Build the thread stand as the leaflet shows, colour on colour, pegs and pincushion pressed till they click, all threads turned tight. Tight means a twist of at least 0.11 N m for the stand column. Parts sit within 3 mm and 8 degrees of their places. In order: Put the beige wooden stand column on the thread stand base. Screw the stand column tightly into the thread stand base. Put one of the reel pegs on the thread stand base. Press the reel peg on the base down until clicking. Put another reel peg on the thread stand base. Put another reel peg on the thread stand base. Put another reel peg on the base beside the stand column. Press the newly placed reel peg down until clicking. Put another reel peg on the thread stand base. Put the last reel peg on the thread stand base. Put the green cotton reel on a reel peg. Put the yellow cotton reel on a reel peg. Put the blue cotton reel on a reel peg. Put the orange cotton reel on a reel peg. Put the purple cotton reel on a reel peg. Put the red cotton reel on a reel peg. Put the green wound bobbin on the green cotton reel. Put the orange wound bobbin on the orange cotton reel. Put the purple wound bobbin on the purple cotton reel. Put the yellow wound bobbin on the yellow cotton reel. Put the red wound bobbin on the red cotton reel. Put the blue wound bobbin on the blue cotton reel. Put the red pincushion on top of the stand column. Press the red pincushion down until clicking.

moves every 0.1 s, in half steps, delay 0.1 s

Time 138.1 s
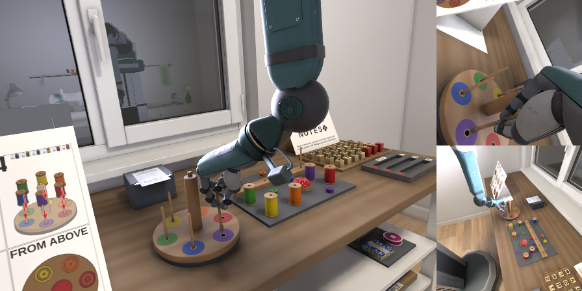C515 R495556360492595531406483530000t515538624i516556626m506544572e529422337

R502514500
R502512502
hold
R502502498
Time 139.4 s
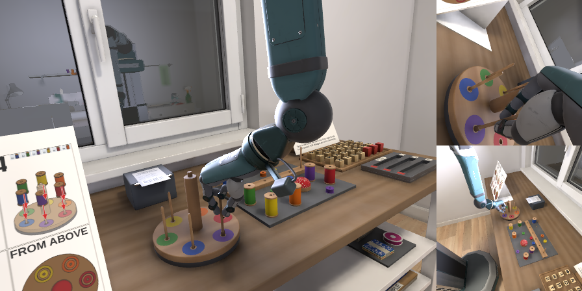C515 R496560359492595531406483530000t515539624i516556626m506544572e529425338

R500522498t500498500i500502500
R500524498t500496500i499505500
R500528500t500494500i499507500
R502530500m500500504
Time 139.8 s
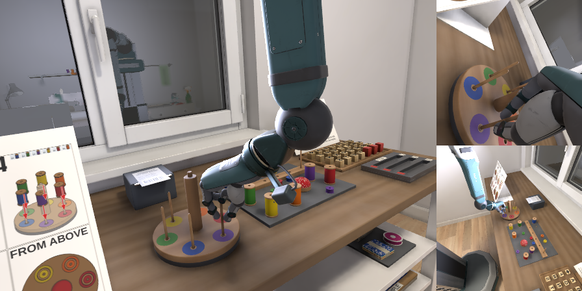C515 R496563359492595531406482530001t515535624i516559626m506544569e528428338

Rm500499506
R504522498m500498508
Rm500498509
Rm499499510
R502520500i500499500
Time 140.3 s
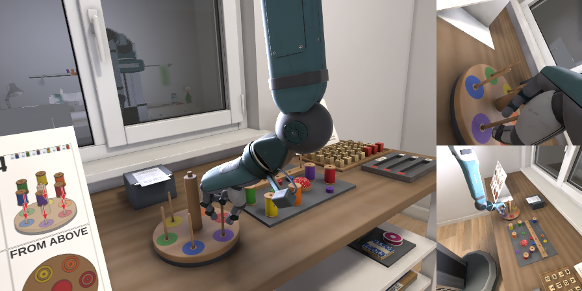C515 R496563359492595531406482530006t515531624i515563626m507543567e528429338

R502512500m499500511
R502498500m500500511
R502482500m500502510
R504466504500500500500m500503508
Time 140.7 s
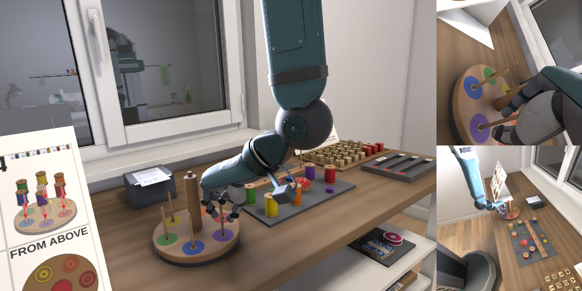C515 R496562359492595531406483530006t515531624i515562626m506542576e529428338

R515444521502506502500m500501504
R531434542502512502500m500500499
R550450565502518502500m500499496
R561474582502524500500i500501500m500499496
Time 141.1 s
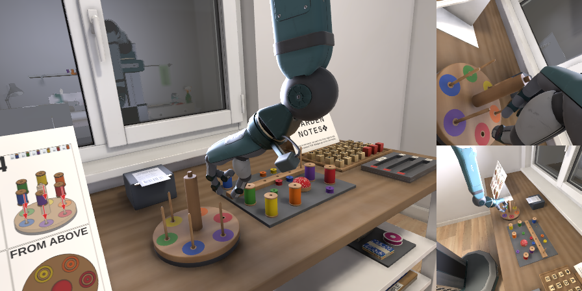C515 R500550365493595532408481535006t515531624i515562626m506544580e531418340

R567490590502526500500i500501500
R569496590502526500500m500500498
R571500590502526500500m500500498
R572504593502526500500m500500498
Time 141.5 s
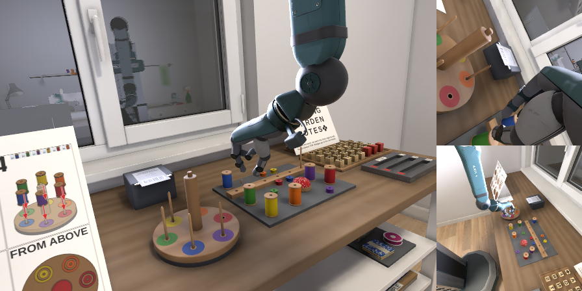C515 R514548383498594533416480551006t515531624i515562626m506543577e541415351

R572506593502524500500m500500498
R571506590502524500500
R571506590502524500500
R571506590502522500500
